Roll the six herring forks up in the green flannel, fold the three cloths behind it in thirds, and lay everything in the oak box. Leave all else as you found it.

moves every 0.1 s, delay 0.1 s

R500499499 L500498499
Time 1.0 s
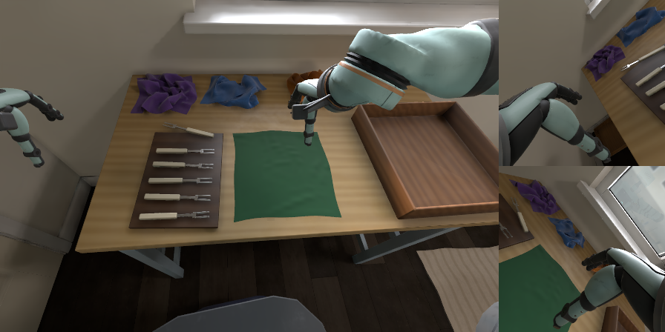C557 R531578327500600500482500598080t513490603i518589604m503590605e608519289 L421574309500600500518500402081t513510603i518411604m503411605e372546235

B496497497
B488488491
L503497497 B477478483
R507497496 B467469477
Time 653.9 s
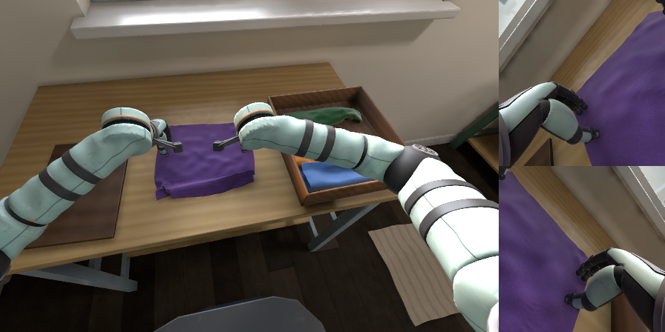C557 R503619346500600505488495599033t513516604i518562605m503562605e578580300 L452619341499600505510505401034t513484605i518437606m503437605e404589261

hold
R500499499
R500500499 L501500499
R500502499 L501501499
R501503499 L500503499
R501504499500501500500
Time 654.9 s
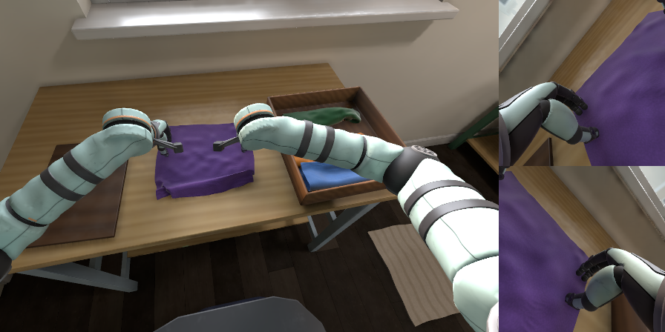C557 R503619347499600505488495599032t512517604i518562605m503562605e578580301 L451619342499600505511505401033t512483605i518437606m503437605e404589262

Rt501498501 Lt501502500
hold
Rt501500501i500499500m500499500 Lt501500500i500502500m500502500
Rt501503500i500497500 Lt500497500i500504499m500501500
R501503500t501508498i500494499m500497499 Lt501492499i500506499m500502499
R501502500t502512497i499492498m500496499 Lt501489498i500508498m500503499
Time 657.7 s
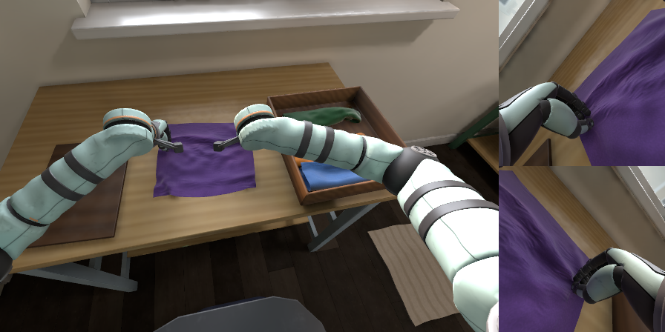C557 R503620347499600506488494599001t514536601i517548604m503551604e578581300 L451619342499600505511505401004t513467603i517452604m503449604e404589262

Lm500503500
L501502500t500497499i500503499m500502500
R500503499
Lt500497499
L500503499m500501500
R500504499
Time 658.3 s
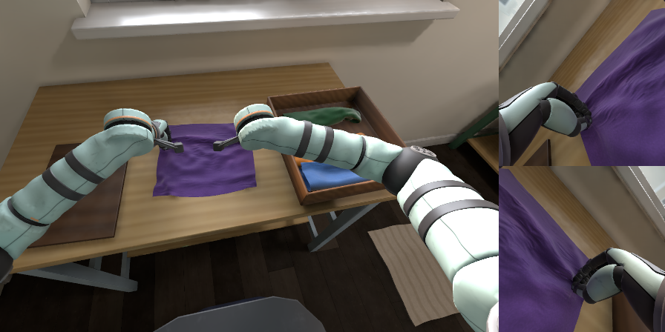C557 R502620348499600506488494599000t514536602i517547603m503550603e578581300 L451620342499600506511506401000t514464602i518455603m503452604e405589262

Rt500504499
Lt500497499
Li499503499
Rm500499500
R501503499 L500502500
hold
R500501500i500497499 L500500499
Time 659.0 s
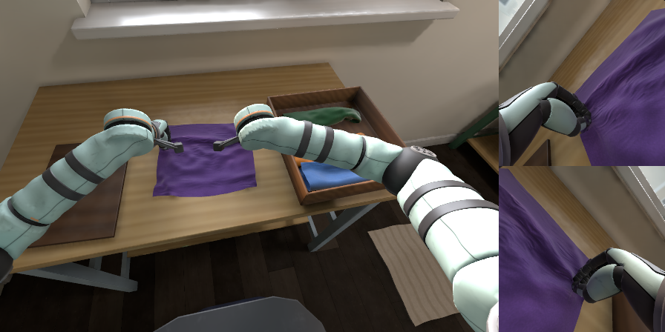C557 R502620348499600506488494599000t514536602i517547603m503550603e578581300 L451620342499600506510506401000t513463602i517456603m503453603e405589262

R500499500 L500498499
R500497499m500499500 L500496500m500501500
R501494499 L500493499
R501492498m500499500 L501491498t501496499
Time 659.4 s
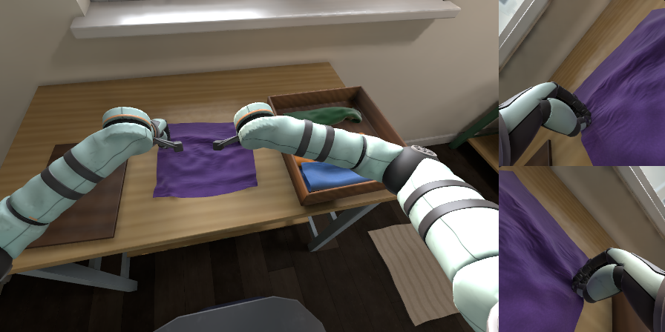C557 R503619347499600505488495599000t513536602i518547603m503549604e578580300 L451619342499600505511505401000t512463602i517455603m503454603e405589261

R500491498 L501491498
R500492499 L500492499t500504503i501498502m500500502
Lt501503503i501500502m500502502
Rt501503499i500498500m500499500 Lt501502502
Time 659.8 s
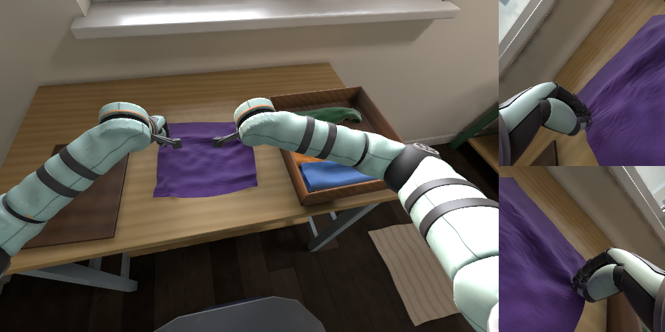C557 R503616347499600505488495599000t513537601i517546603m503548604e578579300 L451616342499600505510505401000t512464603i517454605m503454604e404588262

Lt501498501i500504500m500504500
R500498499 L500498499t500497499i500503499m500501499
Ri500496499 Lt501492497i499506498m500503499
Rt501503499m500499500 Lt501487495i499509496m500504498
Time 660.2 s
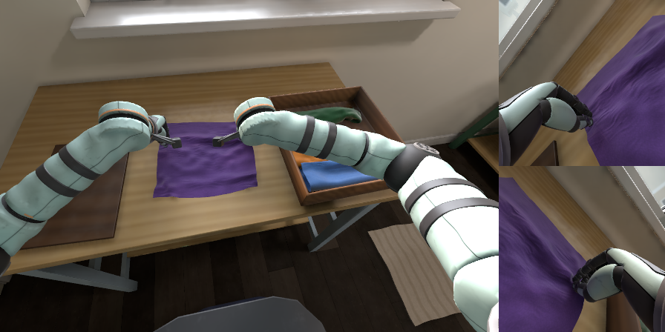C557 R503616347499600505488495599000t513538601i518546604m503548604e578579300 L451616342499600505510505401000t513465604i518456605m503457605e404588262

Lt500496499i500503499m500501500
Lt501498499i500502499
R501499498t501504499 L500497499t501502500i500499500m500497500
R501499498499500500500t501503499i499498499 L500496500499500500500t501506500i500496500m500494500
R500499498t500498501i499501500m500502501 L501496500t500509500i500493500m500491500
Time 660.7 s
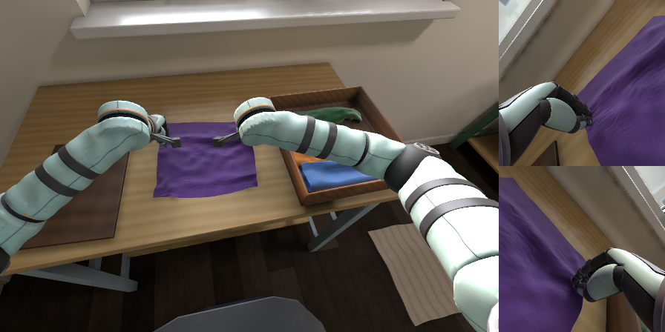C557 R503616347499600505488495599000t513538602i518545604m503547604e578579300 L451615342499600505510505401000t512465604i518456605m503457605e404588262

R500499498t500489502i500507501m500506501 L501497500t500506501i500495500m500494501
Rt500487503i500508502m500507502 L500497500t500508501i500493501m500493501
R501498498499500500500t500488502i500508501m500506501 L500498499499500500500t500505500i500495500
Rt500491501i500507500m500505500 L500498499t500507500i500493500m500494500
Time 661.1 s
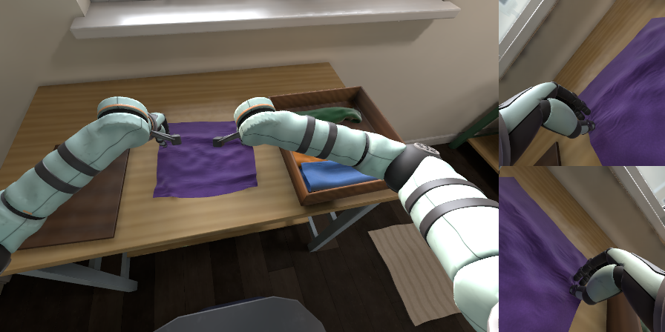C557 R503616346499600504488496599011t513528604i518552605m503553605e578579300 L451614342499600504510504401012t512473605i518449606m503448605e405587263

R500497499m500504500 Lt500503500i500497500m500497500
R500496499499500500500t500494500i500505500m500505500 L500498500t500506500i500494500m500494500
R500495498m500504500 L500498500499500500500t500504500i500496500m500496500
R500495498t500494500i500505500m500506500 Lt500506500i500494500m500494500
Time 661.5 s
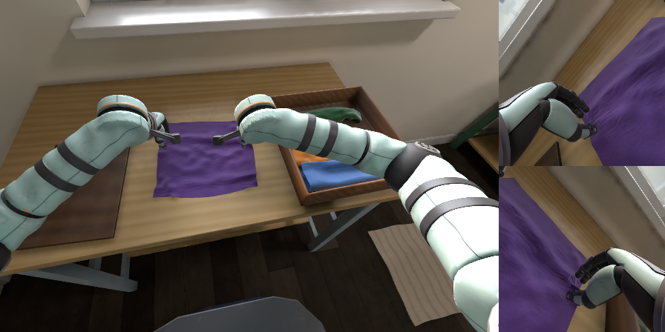C557 R503615346499600503488497599024t513521604i517558605m503558605e578579301 L451614343499600503510503401023t512478605i518443605m503442605e405587263

R500495499i500504500m500504500
Li500497500
hold
hold
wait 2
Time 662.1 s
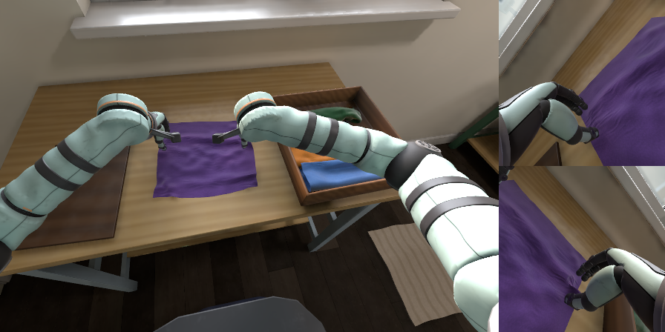C557 R503614346499600502488497599033t513516604i517562605m503562605e578578301 L451614343499600502510502401033t512483605i518438605m503438605e405586264

R500500500 L501500500
R500502502 L501502501
R499503503 L501502501
R499503503 L501502501
R500502503 L501502501
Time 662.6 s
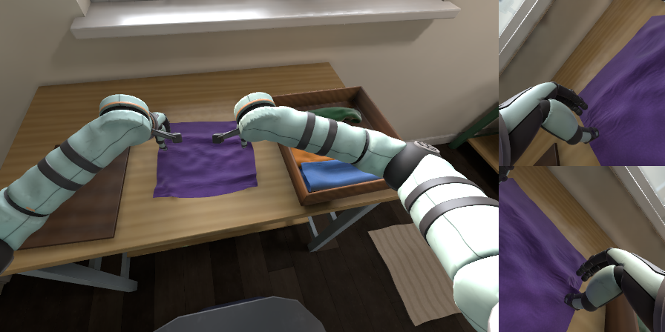C557 R503615347499600502488498599033t513516604i517562605m503562605e577578301 L452615343499600502510502401033t512483605i518438605m503438605e405587264

R500502502 L500502500
R500502501 L500502499
R500502500 L500502499
R500501499 L500501500
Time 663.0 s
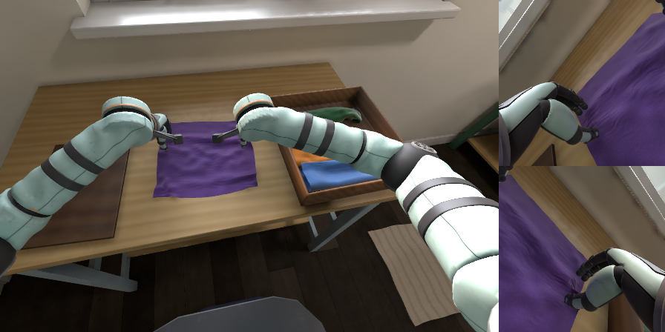C557 R502617349499600502488498599033t513516604i517562605m503562605e577579301 L452617344499600502510502401033t512483605i518438605m503438605e406587264

R500501499 L500501499
R500501499 L500501499
R500501499 L500501499
R500501499 L500501499
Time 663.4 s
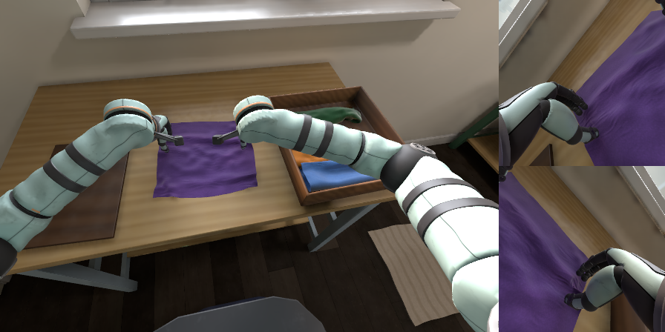C557 R502618349499600502488498599033t513516604i517562605m503562605e577579300 L452618344499600502510503401033t512483605i518438605m503438605e406588263

R500501499 L501501499
R500502499 L501501499
R500499499 L500499499t501501500
hold
